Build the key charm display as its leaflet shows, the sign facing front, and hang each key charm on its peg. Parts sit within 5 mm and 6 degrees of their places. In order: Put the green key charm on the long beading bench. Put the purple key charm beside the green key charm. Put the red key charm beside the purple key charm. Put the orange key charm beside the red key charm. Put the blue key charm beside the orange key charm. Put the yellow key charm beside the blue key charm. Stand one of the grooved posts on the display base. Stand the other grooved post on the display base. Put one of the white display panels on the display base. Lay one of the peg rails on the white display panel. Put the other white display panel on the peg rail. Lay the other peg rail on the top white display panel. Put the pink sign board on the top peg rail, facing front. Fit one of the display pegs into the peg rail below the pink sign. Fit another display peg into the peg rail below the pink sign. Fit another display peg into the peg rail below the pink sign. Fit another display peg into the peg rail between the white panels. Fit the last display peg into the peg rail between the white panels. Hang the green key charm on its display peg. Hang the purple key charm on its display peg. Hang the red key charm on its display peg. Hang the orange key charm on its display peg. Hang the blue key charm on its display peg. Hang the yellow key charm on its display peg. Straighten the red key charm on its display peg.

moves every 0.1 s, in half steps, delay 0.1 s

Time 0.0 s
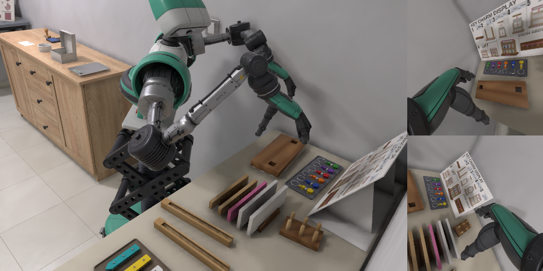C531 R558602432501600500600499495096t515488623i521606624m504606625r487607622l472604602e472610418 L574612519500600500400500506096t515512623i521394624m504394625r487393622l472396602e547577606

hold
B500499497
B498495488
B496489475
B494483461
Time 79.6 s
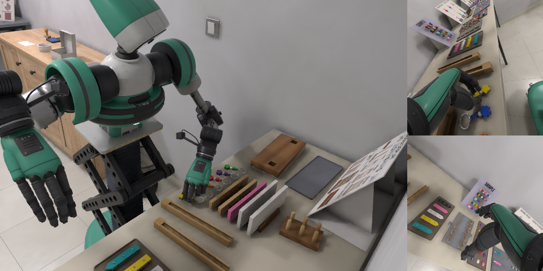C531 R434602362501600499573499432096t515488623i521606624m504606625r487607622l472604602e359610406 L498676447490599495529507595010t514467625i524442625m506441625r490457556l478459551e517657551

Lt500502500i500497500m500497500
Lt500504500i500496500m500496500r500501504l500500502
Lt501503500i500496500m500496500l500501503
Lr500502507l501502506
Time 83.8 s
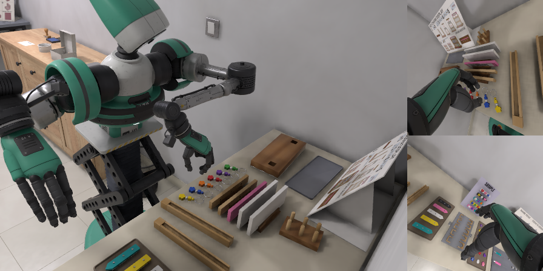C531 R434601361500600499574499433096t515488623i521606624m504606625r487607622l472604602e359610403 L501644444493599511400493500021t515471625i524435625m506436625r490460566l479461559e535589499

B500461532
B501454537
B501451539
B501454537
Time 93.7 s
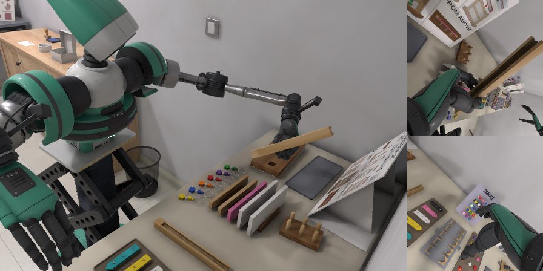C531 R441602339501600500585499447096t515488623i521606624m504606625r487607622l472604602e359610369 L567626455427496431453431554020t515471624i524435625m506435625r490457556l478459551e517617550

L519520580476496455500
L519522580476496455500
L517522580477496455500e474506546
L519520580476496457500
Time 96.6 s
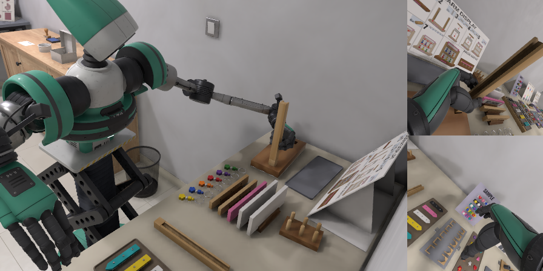C531 R440602339501600500585499447096t515488623i521606624m504606625r487607622l472604602e359610369 L578649493440518422421502561020t515471624i524436625m507435625r490457556l478459551e506630560

hold
Li497514495
L500506502502500502500
L502504502505500503500t502474491
L502506502506500503500
L502510502506500503500
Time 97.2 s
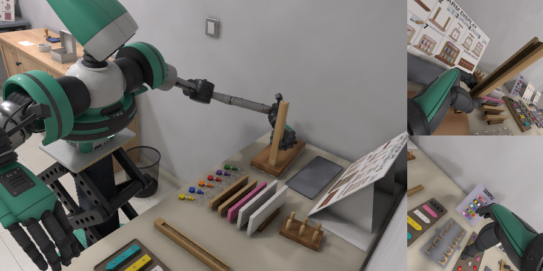C531 R440602339501600500585499447096t515488623i521606624m504606625r487607622l472604602e359610369 L578649493440519422421500561020t515471624i523436625m506435625r490457556l478459551e507630560

L500514502505500503500
L500518502i499513496
hold
hold
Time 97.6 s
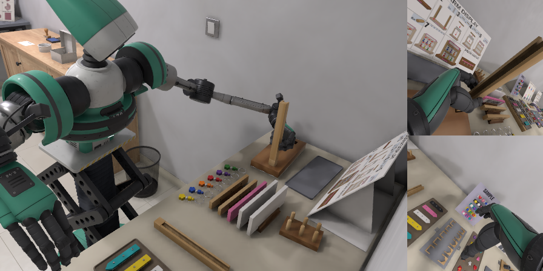C531 R440602339501600500584499447096t515488623i521606624m504606625r487607622l472604602e359610369 L578649493440519422421499561020t517471624i524436625m507435625r490457556l478459551e507630560

hold
L500512500505498503500t499476491i497511496m499512495
L500510500506498503500
L500514502509500505500
L502518502t499474491i498512497m499513495
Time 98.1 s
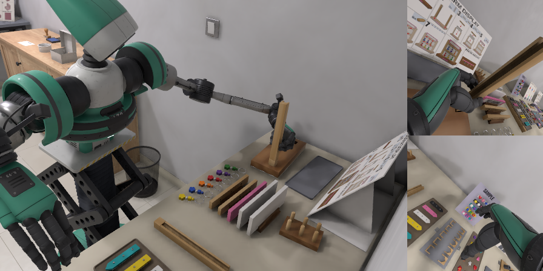C531 R440602339501600500585499447096t515488623i521606624m504606625r487607622l472604602e359610369 L578649493440520422420497560020t517471624i523436625m506435625r490457556l478459551e507629561

L502520502506500503500t499472489i499513496m499514494
L500522502
hold
Lt498474490i498512496
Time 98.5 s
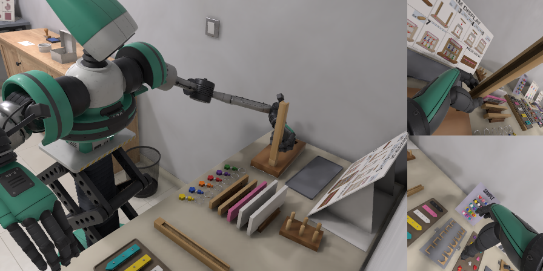C531 R440602339501600500584499447096t515488623i521606624m504606625r487607622l472604602e359610369 L578651493440521423421495561020t517471624i525436625m506435625r490457556l478459551e507629560

hold
Lt497475491i497511497m499513495
hold
Lt497476492i497510497m499512495
L502512502505500503500t498477492
L502512502507498505500
L502516502507498505500t498478492
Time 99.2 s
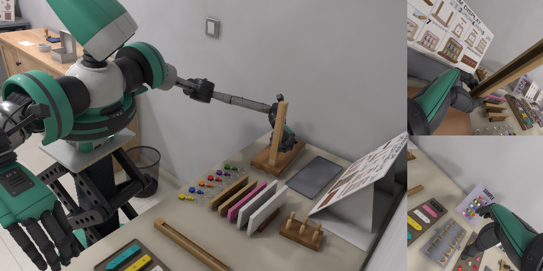C531 R440602339501600500585499447096t515488623i521606624m504606625r487607622l472604602e359610369 L578651493440521423421494560021t516471624i523436625m506435625r490457556l478459551e507629560

L502520502
L502522502505500503500
Lt501476492
hold
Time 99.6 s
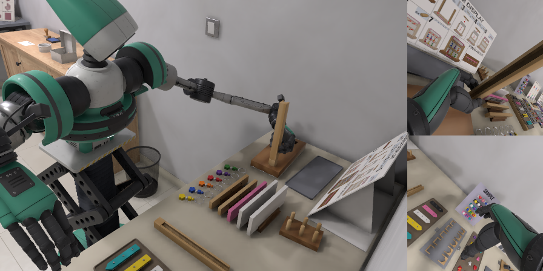C531 R440602339501600500585499447096t515488623i521606624m504606625r487607622l472604602e359610369 L578653493440522423420491560020t513471624i523437625m506435625r490457556l478459551e507629560

L498510502
hold
L500510502
hold
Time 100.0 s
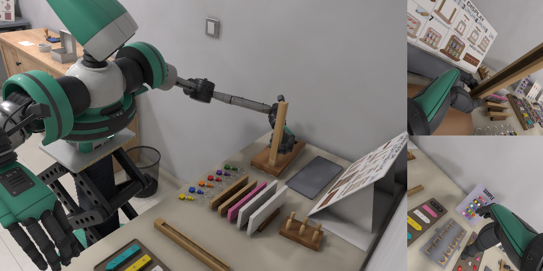C531 R440602339501600500584499447096t515488623i521606624m504606625r487607622l472604602e359610369 L578653493440522423420491560020t513471624i523437625m506435625r490457556l478459551e507629560

L500506500
L500502500
L500500502505498503500t503476492m499513495
L499500504507498505500
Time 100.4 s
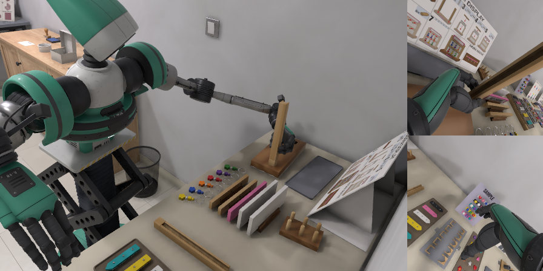C531 R441602339501600500585499447096t515488623i521606624m504606625r487607622l472604602e359610369 L578652493440522423420490559020t512471624i523437625m506435625r490457556l478459551e507629561

L498506502
L498510502
L500512502t506476492m499514494
L500514502
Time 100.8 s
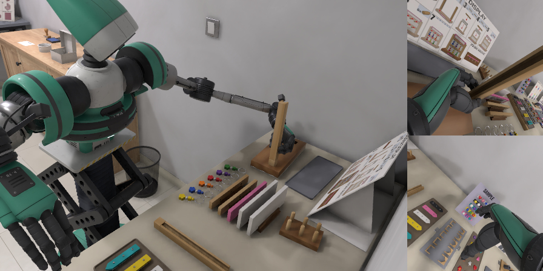C531 R440602339501600500584499447096t515488623i521606624m504606625r487607622l472604602e359610369 L578653493440523423420488559020t513471624i523437625m506434626r490457556l478459551e507628561

hold
hold
hold
L500506502505498503500
L500504502
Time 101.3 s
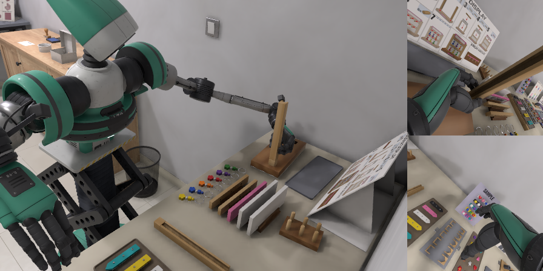C531 R440602339501600500585499447096t515488623i521606624m504606625r487607622l472604602e359610369 L578653493440523423420489559021t515471624i523437625m506434626r490457556l478459551e506629561

L500506502507498505500
L500508502509498507500
L500512502
L498514502
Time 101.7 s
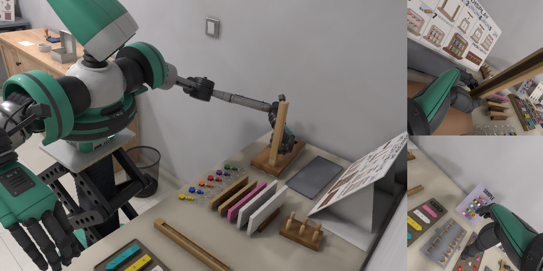C531 R440602339501600500585499447096t515488623i521606624m504606625r487607622l472604602e359610369 L578653493441524423419484557021t514471624i523437625m506434626r490457556l478459551e506628562

L498516500
L500516502
L500516502
hold
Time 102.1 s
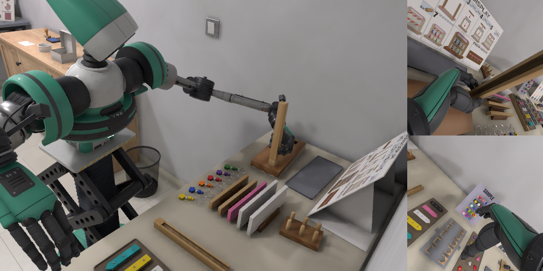C531 R440602339501600500584499447096t515488623i521606624m504606625r487607622l472604602e359610369 L578654493441524423419484557021t516472624i523437625m506434626r490457556l478459551e506628562

hold
L500510502505500503500t501474491m499516493
L500510502505500505500
L500512502505500505500
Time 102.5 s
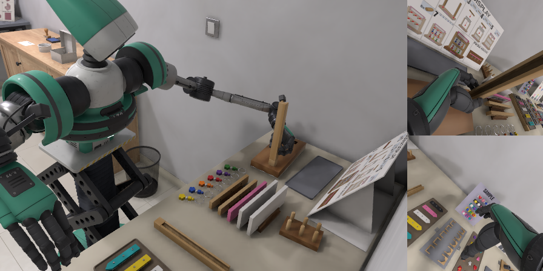C531 R440602339501600500585499447096t515488623i521606624m504606625r487607622l472604602e359610369 L578654493441524423420483557021t516472624i523437625m506433626r490457556l478459551e507628562

L500516502507500505500
L499520504507500505500
L499522504
hold
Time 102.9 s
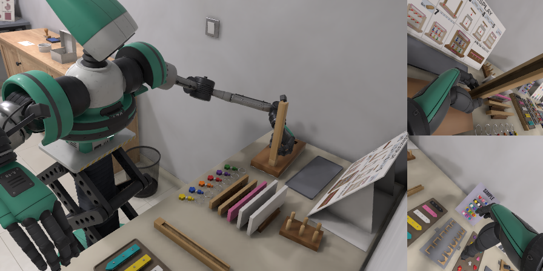C531 R440602339501600500584499447096t515488623i521606624m504606625r487607622l472604602e359610369 L578654493440524424420480557022t516472624i523437625m506433626r490457556l478459551e507628562

hold
hold
L500516502t500474491
L500518502505500503500
L501520504507500505500
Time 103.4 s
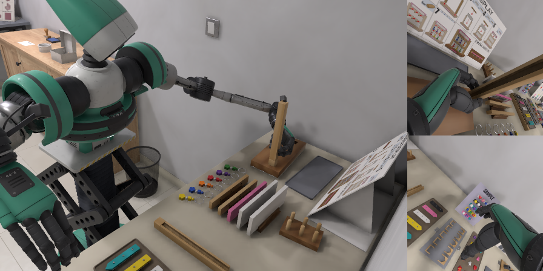C531 R440602339501600500584499447096t515488623i521606624m504606625r487607622l472604602e359610369 L578655493440524424420480557021t515472624i523437625m506433626r490457556l478459551e507628561

L501522504507500507500
L503524504507500507500
L501524504
L501524504505500503500
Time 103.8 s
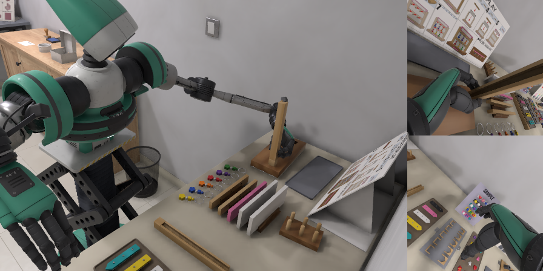C531 R440602339501600500584499447096t515488623i521606624m504606625r487607622l472604602e359610369 L579657493439524424421477556021t514472624i523438625m506433626r490457556l478459551e508628560

L499526504
L500524502
L498522502t506474491i499508497m499517492
L498522502
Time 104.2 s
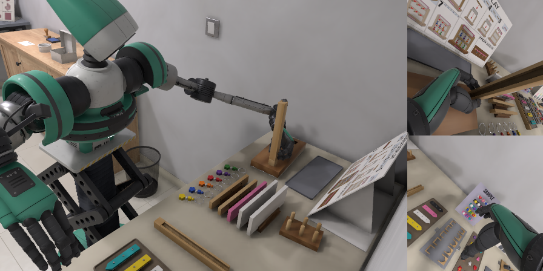C531 R440602339501600500585499447096t515488623i521606624m504606625r487607622l472604602e359610369 L579660494439525424421476556021t512471624i523437625m506433625r490457556l478459551e508629559

L498514502
L496508503t506473490i499510496m500518492
Lt506472490i499511497r499500500l500499500
Lt507471489i498512496m500519491
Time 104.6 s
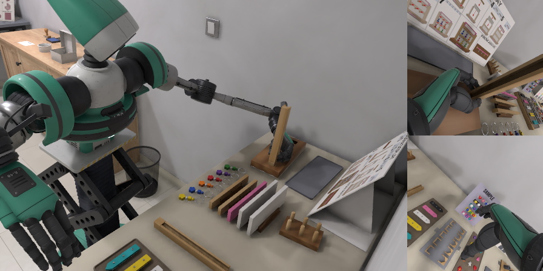C531 R440602339501600500584499447096t515488623i521606624m504606625r487607622l472604602e359610369 L579662494439525424421476556021t512471624i524437625m506433625r490457556l479458551e508629559

L498504500
Li498511496
Lt507472490m498518492
L500500502500500500500
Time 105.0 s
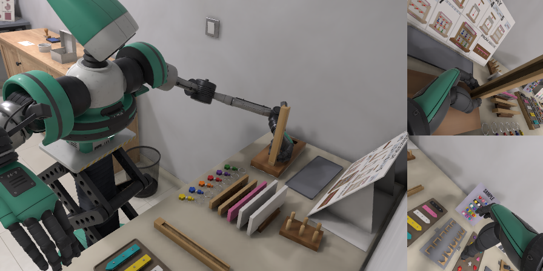C531 R441602339501600500585499447096t515488623i521606624m504606625r487607622l472604602e359610369 L579662494439525425421476556020t513471624i524437625m507433625r490457556l478458550e508629559

hold
hold
hold
L500498500500500500500
hold
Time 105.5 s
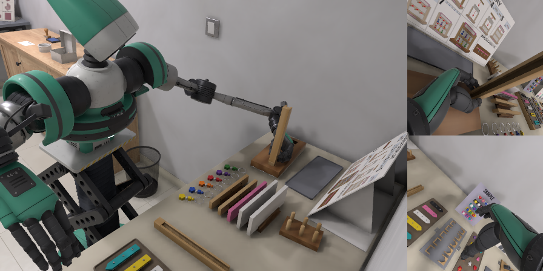C531 R441602339501600500584499447096t515488623i521606624m504606625r487607622l472604602e359610369 L579662494440526425420476556021t513471624i524437625m505433625r490457556l478458551e508629559

hold
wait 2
L498500502t504486496i499506498m500509496
Lt501500500i500501500m500501500
Lt500501500i500499500m500499500
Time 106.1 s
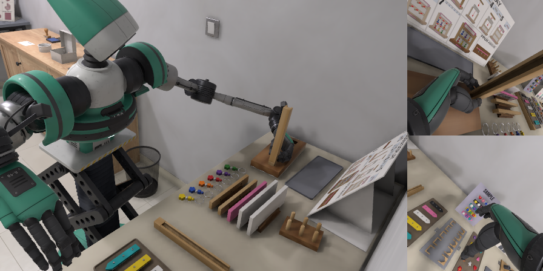C531 R441602339501600500585499447096t515488623i521606624m504606625r487607622l472604602e359610369 L579662494440526425420476556022t513472624i524436625m505433625r490457556l478458551e508629559

Lt500501500i500498500m500499500
Lt500501500i500498500m500498500
Lt500502500i500497500m500498500
L500500500t501506500i500495500m500495500r500502503l501502502
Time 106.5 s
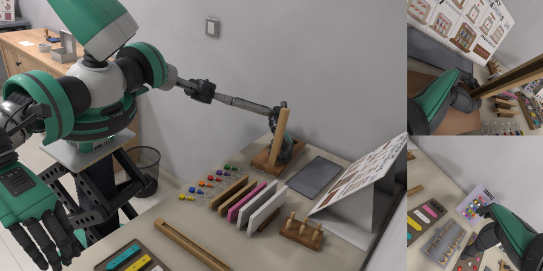C531 R441602339501600500585499447096t515488623i521606624m504606625r487607622l472604602e359610369 L579662494440526425420476556027t513474624i524434625m505430626r490457556l478458551e508629559

Lt502505500m501497500r500503504l500502503
Lt502503500m501500500r500502507l501502508
Lt501500500l500502507
Lr500501503l500501506
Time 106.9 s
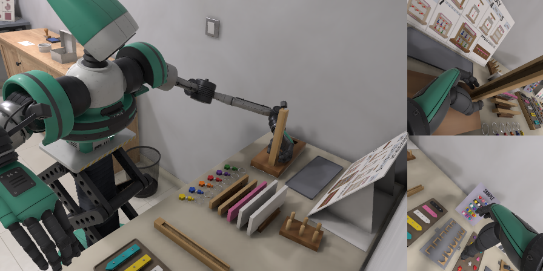C531 R440602339501600500585499447096t515488623i521606624m504606625r487607622l472604602e359610369 L579661494440526425420476555034t514478624i524430625m506428626r490460563l479461557e508629559

L498502500501500504500i500499501r500500502l500500506
L496498501499500504500r500500502l500499506
L496490501496502503500l500499505
L498482498491502495500r500500501
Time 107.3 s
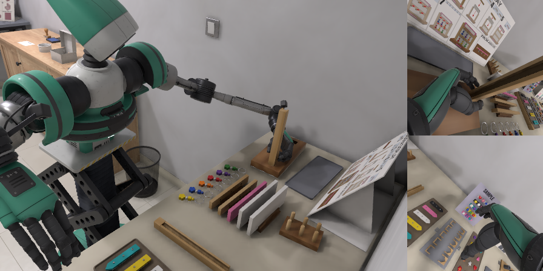C531 R440602339501600500585499447096t515488623i521606624m504606625r487607622l472604602e359610369 L579661494439525425421475555034t515478624i524429626m506429626r490460566l479461563e507629560

L497474496484502488500l500500503
L498470498479504483500l501501498
L496472501477504481500l501501497
L498474500479504483500
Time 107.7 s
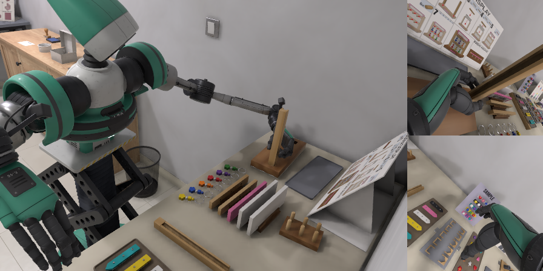C531 R440602339501600500584499447096t515488623i521606624m504606625r487607622l472604602e359610369 L578655494440522423420491559034t515478624i524429626m506429626r490460566l479462563e506630560

L498482498484502488500l500500498
L500490498491502493500
hold
Ll500499499
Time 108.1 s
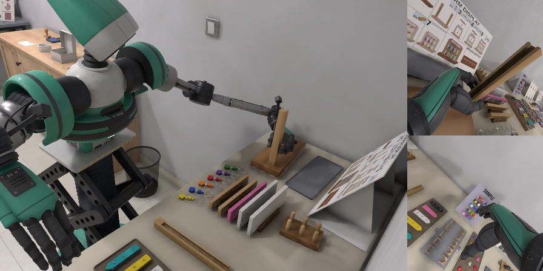C531 R441602339501600500585499447096t515488623i521606624m504606625r487607622l472604602e359610369 L578653494441520422421500561034t515478624i524429626m506429626r490460566l479462561e506631559

hold
hold
Lt500501500i500499500m500498500
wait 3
L500498502
L503498506
L508494513
